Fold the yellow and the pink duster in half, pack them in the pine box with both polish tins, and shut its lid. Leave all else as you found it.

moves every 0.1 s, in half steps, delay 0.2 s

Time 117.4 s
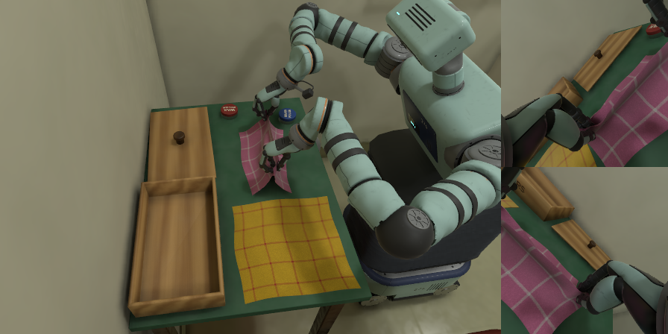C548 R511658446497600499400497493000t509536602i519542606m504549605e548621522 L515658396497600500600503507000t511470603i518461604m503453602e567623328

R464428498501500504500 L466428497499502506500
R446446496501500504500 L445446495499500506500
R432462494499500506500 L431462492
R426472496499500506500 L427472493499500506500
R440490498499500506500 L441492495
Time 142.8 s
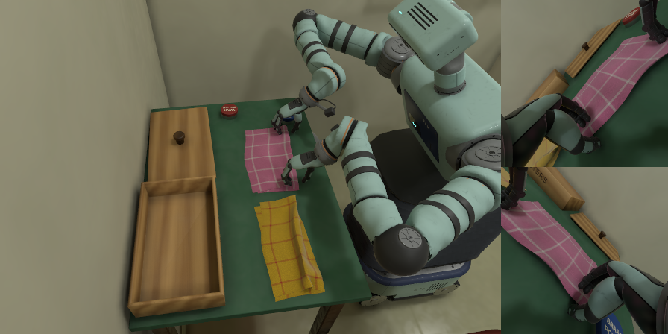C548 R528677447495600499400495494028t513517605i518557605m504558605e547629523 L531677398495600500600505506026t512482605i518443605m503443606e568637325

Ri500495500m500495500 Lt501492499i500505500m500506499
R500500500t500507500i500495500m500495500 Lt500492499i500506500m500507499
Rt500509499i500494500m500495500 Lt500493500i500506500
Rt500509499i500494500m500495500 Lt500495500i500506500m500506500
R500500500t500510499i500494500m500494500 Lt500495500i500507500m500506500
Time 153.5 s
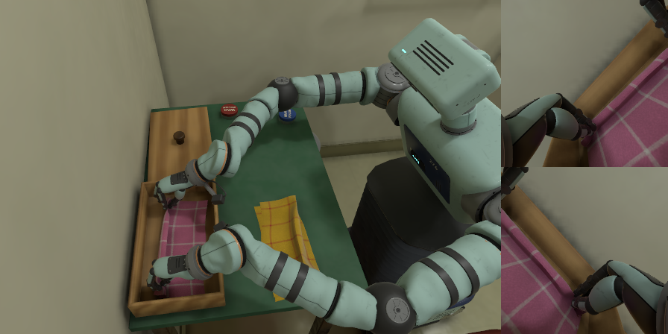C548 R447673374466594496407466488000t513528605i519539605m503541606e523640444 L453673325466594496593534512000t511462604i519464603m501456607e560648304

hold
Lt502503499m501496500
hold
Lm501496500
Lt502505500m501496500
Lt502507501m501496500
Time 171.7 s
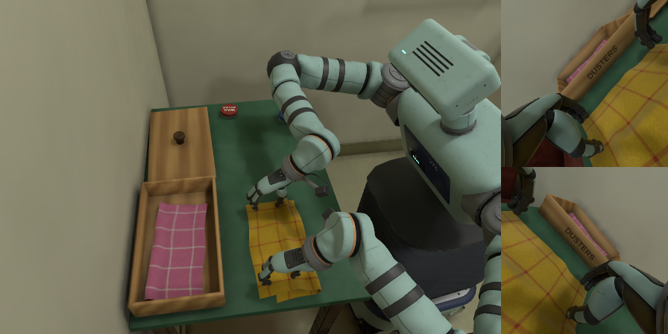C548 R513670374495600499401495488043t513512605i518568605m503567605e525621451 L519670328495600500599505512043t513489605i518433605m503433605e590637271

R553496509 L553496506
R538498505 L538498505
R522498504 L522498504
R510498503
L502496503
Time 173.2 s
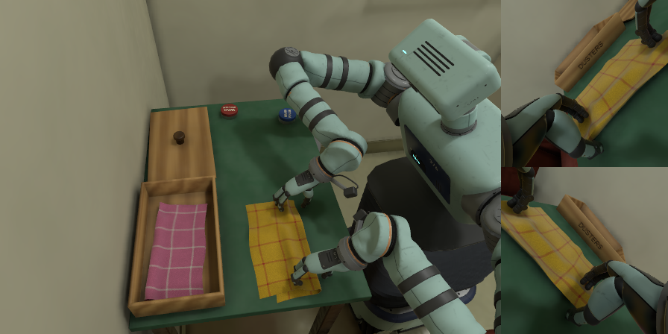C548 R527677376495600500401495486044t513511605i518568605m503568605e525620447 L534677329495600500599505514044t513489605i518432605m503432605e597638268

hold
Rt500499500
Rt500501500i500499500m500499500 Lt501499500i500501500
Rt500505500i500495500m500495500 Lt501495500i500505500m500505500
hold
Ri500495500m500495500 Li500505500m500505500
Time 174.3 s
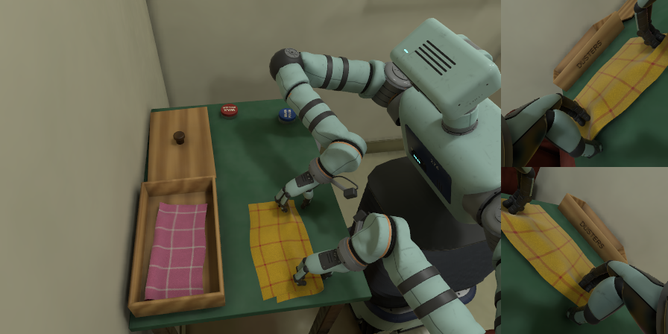C548 R527677376496600500401496486033t512513605i518558606m503559605e525621447 L534677330495600500599505513034t512487605i518442605m503441605e597638268

Rt500501500i500494500m500495500 Li500505500m500505500
R501500502i500494500m500495500 Li500506500m500505500
Ri500494500m500495500 Lt500499500i500506500m500505500
Ri500493500m500495500 Li500506500m500505500
Ri500493500m500495500 Li500506500m500505500
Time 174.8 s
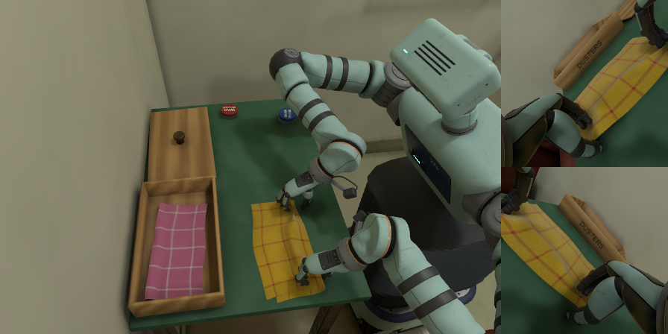C548 R527677376495600500401495486026t513512605i518550606m503552605e525620447 L534677330495600500599505514027t512488605i518449606m503448605e597638268

R501498502i500493499m500495500 Li500507500m500505500
Ri500492498m500494500 Li500507499m500505500
Ri500493498m500494500 Li500508498m500506500
Rm500494500 Li500507498m500506500
Rm500494500 Lt500492499i500503499m500502499
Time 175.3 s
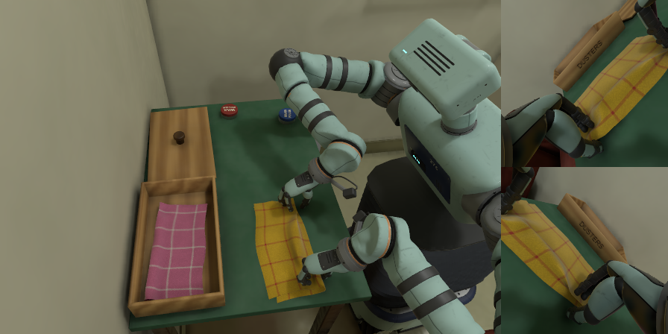C548 R527677376495600500401495486017t513513605i518541605m503545606e525620447 L533677329495600500599505514020t512488605i518458605m503453606e597638268

R504500502t500509499i499498499m500497498 Lt501484498i499506498m500504498
Rt501515498i499495498m501495497 Lt502478495i498510495m500506496
Rt500509500i500499500m500498499 Lt502481495i498510495m501507497
Rt500507500m500500501 L501500502t502484496i498509496m501506498
Rt500506500m500501500 Lm500504500
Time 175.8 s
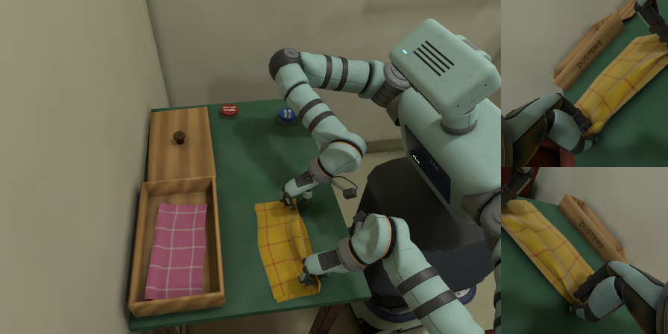C548 R527677376495600500401495486004t513522604i518538604m504541605e525620447 L534677329495600500599505513001t513476603i518464603m504460603e597638268

Rt500507500 L501500502m500504500
Rt500505500 Lt501484495m500504499
Rt500509498i499496498m500496499 L501502502t501483495m500505498
Rt501516495i498492496m500493498
R500502500t502521493i498489495m501492497
hold
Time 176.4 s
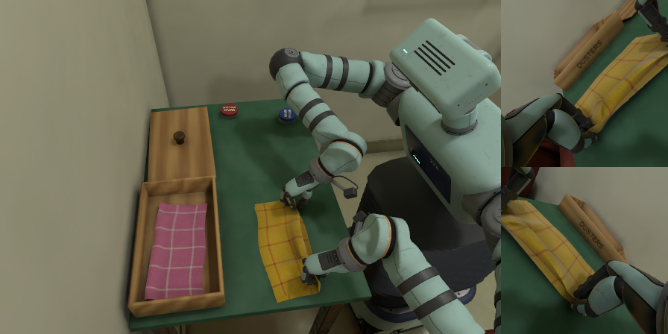C548 R527677376495600500401495486002t512525605i518538604m503542605e525620447 L534677330495600500599505514000t513475604i518463604m503463604e597638268

Lm501505498
Rm500494497 Lt502483495
R503500500
hold
R503502500
L501502502
hold
L501500502
hold
L501502502
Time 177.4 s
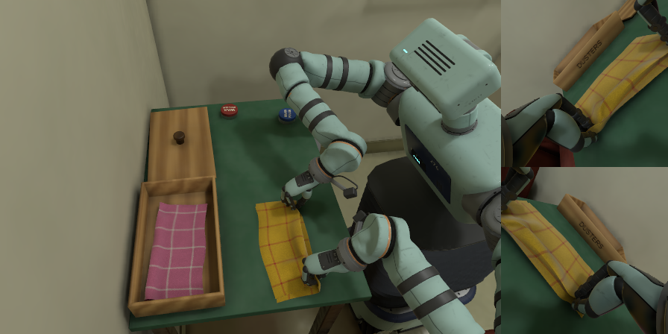C548 R527677376495600500401495486000t512526605i517538604m505539605e525620447 L534677330495600500599505513000t513474604i518463604m503464604e597638268

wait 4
R500494500 L500494500
R498484501 L498484501
R498474501 L496470501
R498464501 L497460500
R497466502 L498464501
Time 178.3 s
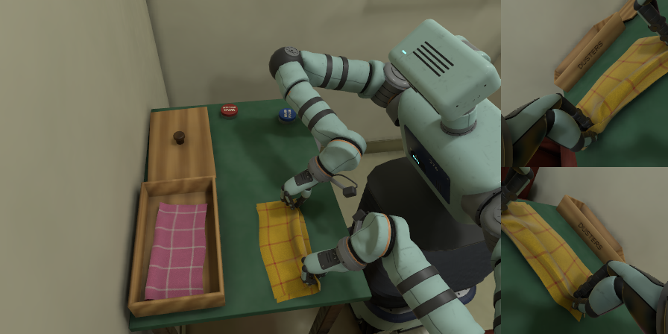C548 R527674376495600500401495486000t511527604i517538604m505538605e525618448 L533674329495600500599505513000t513474604i518463604m503464604e596637268

R498478501 L498476501
R498488501
L501496502
hold
R504498502
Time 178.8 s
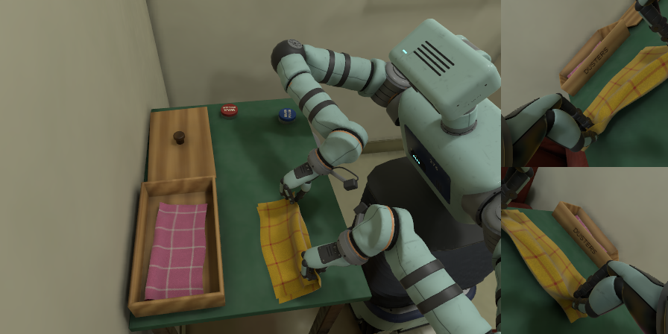C548 R526669376495600500401495486000t511527604i517538604m505538605e526615449 L532669329495600500599505514000t513474604i518463604m503464604e596634268

hold
hold
R498486501 L498486501
R497472502 L496472501
R494456502498500501500 L493454500
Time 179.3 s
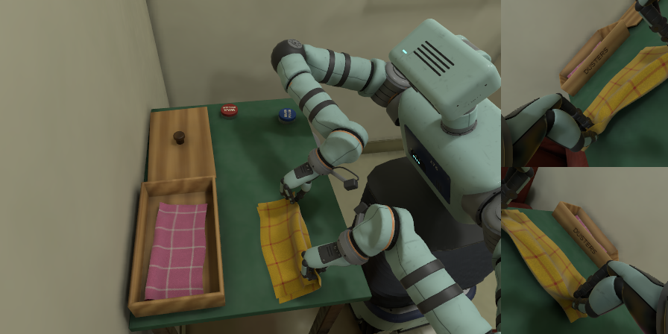C548 R526668376495600500401495486000t511527604i517538604m505538605e526614449 L532668329495600500599505514000t513474604i518463604m503464604e596633268

R490440500 L490440500498500501500
R484428499501500504500 L484428499498500504500
R479424498500500507500 L480424499499500506500
R476422497499500508500e509480506 L477422499500500507500
R474420498499500508500e506486505 L474420498499500508500
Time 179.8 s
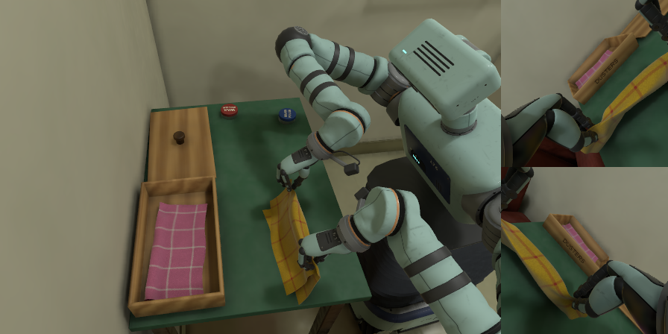C548 R521652375492600499401492486000t511527604i517538604m505538605e529606451 L528652329493600499599507513000t513474604i519463604m503464604e594626270

R474420498499500508500 L474420498499498508500
R477426499499500508500 L477424499499500508500
R484442499497500507500 L483440500499500508500
R490462500 L488462501
R496480501500500503500 L496480501500500503500
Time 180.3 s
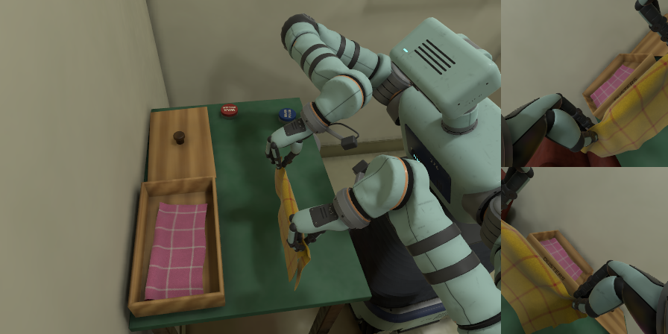C548 R515632374486599498402485486000t511527604i517538604m505538605e532600452 L521632328486599498598514514000t513474604i519463604m503464604e590619274

R500492500
hold
hold
hold
hold
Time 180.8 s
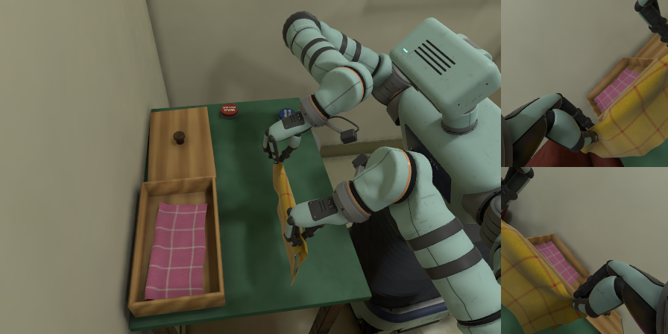C548 R514630374484599498402484486000t511527604i517538604m505538605e533599452 L520630328485599498598515514000t513474604i519463604m503464604e589618275

hold
hold
hold
hold
hold
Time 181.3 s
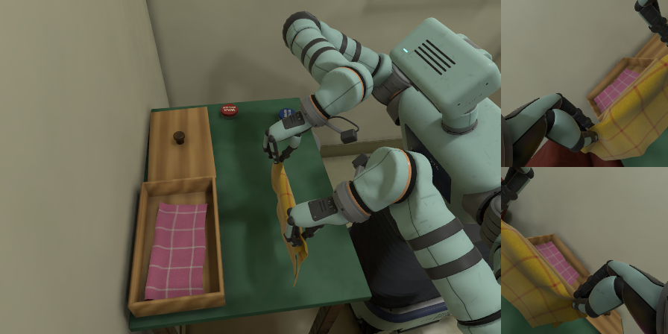C548 R514630374484599498402484486000t511527604i517538604m505538605e533599452 L520630328485599498598516514000t513474604i519463604m503464604e589618275

R488496504 L487496502498500501500
R471494504500500503500 L468494503500500503500
R447494505499502506500 L446492504499500506500
R429492506499502508500 L427492505499500508500
R419492506499500508500 L417492504499502508500
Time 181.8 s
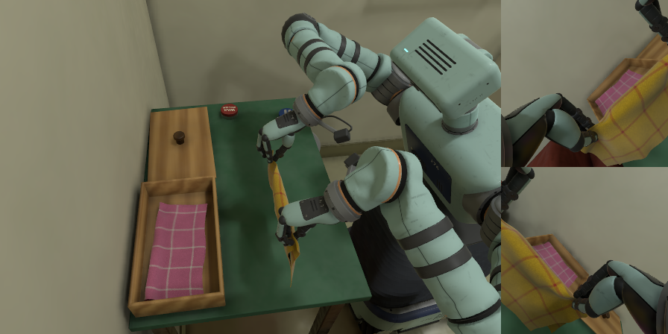C548 R507629374483598498402482487000t511527604i517538604m505538605e531602453 L513629328483598498598517514000t513474604i519463604m503464604e585620277

R416492505499500508500 L415490504499502508500
R417490507497502510500 L416488505498500511500
R417490507498500511500 L417490504498500511500
R420492508500500510500 L419492503498502511500
R426498506497502510500 L425496504498500511500
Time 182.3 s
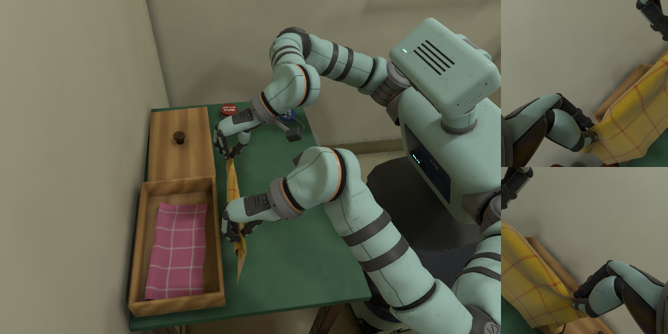C548 R483628375476597497404476487000t511527604i517538604m505538605e528610452 L489628329477597497596524513000t513474604i519463604m503464604e571624288

R447512505497500510500 L446510504498500511500
R470526506500500510500 L471528504500500510500
R492542503499500508500 L492542503500500510500
R508550501497500507500 L508550501
R514552502499500506500 L516552501499500506500
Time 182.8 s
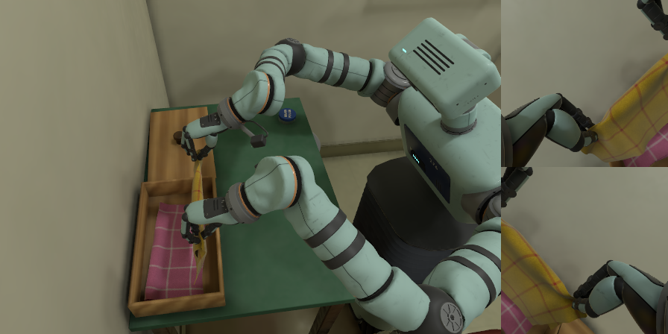C548 R470634377469595496406469488000t511527604i517538604m505538605e526617452 L476634329469595496594531512000t513474604i519463604m503464604e566630293

R515554504 L517552503
R506552501 L506552501
R490548500500500503500 L489550498500500500500
R473546497 L472546498
R461544496500500500500 L461542496
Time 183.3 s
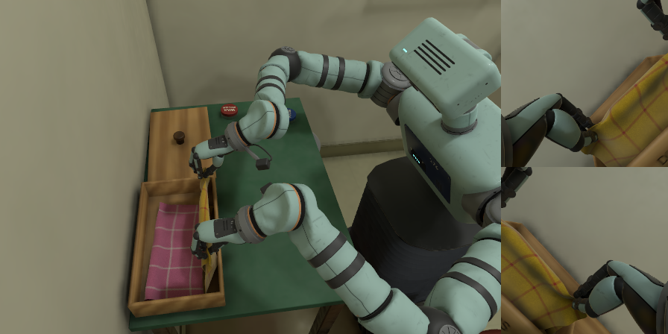C548 R471649377466594496407466488000t511527604i517538604m505538605e524625455 L477649329467594496593534512000t513474604i519463604m503464604e569639289

R455542495 L455542495
R453542496 L454542493
R453542496 L454542493500500503500
R452540495 L453540496
R453540496 L455540495
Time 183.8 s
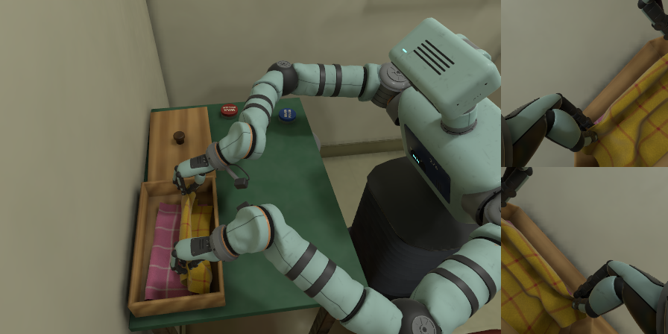C548 R458662375466594496407466488000t511527604i517538604m505538605e523633450 L464662328467594496593533512000t513474604i519463604m503464604e564645296

R458536496 L458536493
R469526497 L468526496
R480516499 L482516498
R493506500 L493504500
L500498500
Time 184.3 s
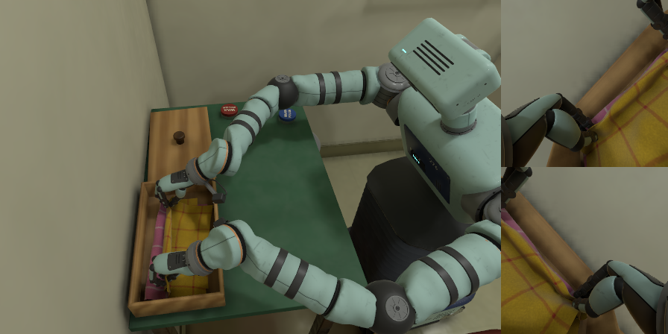C548 R447671374466594496407466488000t511527604i517538604m505538605e523638443 L453672327466594496593534512000t513474604i519463604m503464604e560647305

hold
hold
hold
hold
hold
hold
